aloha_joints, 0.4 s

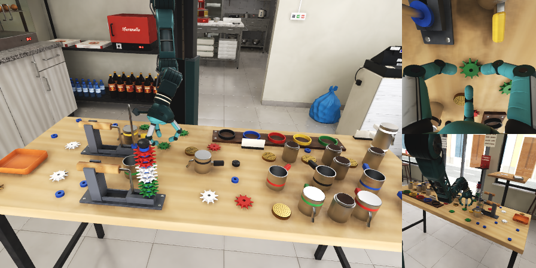R joints -26 33 73 -27 -75 -137, 573 192 31, 0 0 -100, -96 28 0, 50, tips 0 -33 138, 29 17 138, -29 17 138. Torso joints 711. Base. Camera 1271 542 521, -83 -23 -51, -28 96 3
[-0.462, 0.569, 1.269, -0.470, -1.316, -2.396, 0.34, 0.000, -0.033, 0.138, 0.029, 0.017, 0.138, -0.029, 0.017, 0.138, 0.711, 0.000, 0.000, 0.000]

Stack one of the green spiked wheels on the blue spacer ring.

[-0.461, 0.567, 1.163, -0.485, -1.220, -2.344, 0.34, 0.000, -0.032, 0.137, 0.029, 0.017, 0.138, -0.029, 0.017, 0.138, 0.711, 0.000, 0.000, 0.000]
